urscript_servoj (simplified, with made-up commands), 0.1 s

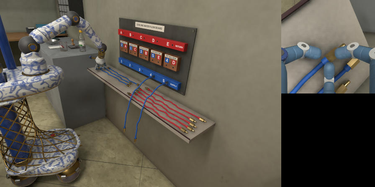R joints -11 58 -2 83 -133 -41 126, 597 211 773, 4 47 -88, 88 39 25, 22, tips 0 -20 133, 18 10 133, -13 10 130. Torso joints 514. Base. Camera -50 -1236 1314, 56 69 -46, 79 -61 4
servoj([-0.1947, 1.0076, -0.0317, 1.4568, -2.3182, -0.7194, 2.1994])
rq_move(216)
set_thumb([0.000, -0.020, 0.133])
set_index([0.018, 0.010, 0.133])
set_middle([-0.013, 0.010, 0.130])
set_torso([0.514])
set_base([0.000, 0.000, 0.0000])

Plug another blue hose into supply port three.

servoj([-0.1629, 1.0400, -0.0080, 1.4307, -2.3049, -0.7385, 2.1541])
rq_move(209)
set_thumb([0.000, -0.021, 0.133])
set_middle([-0.020, 0.009, 0.135])
set_base([0.000, 0.000, 0.0006])
